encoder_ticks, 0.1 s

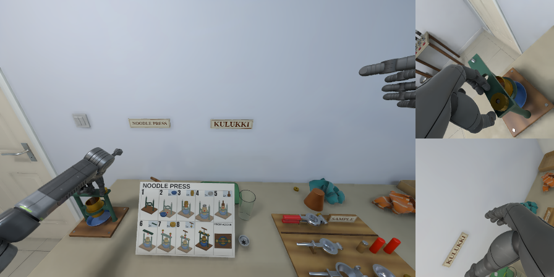R joints 33 131 18 126 -87 57 -30, 353 -296 695, 87 45 -21, 43 -89 -15, 96, tips 15 -12 123, 21 106 124, 4 106 125, -13 107 122, -28 104 102. L joints 66 51 -54 73 32 -102 88, 544 507 223, 1 0 -100, -18 -98 0, 39, tips 14 -22 124, 24 -76 125, 7 -76 125, -10 -41 66, -21 -39 59. Torso joints 366. Base. Camera 84 4 693, 91 2 -40, 2 -100 0
2426,3539,2256,3478,1058,2702,1709,96,15,-12,123,21,106,124,4,106,125,-13,107,122,-28,104,102,2799,2624,1434,2876,2416,893,3045,39,14,-22,124,24,-76,125,7,-76,125,-10,-41,66,-21,-39,59,366,0,0,2048

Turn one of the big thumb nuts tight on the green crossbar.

2425,3539,2257,3478,1058,2702,1709,96,15,-12,123,21,106,124,4,106,125,-13,107,122,-28,104,102,2822,2582,1424,2831,2403,893,3040,43,15,-18,125,24,-75,125,7,-76,125,-10,-41,66,-22,-39,58,366,0,0,2048
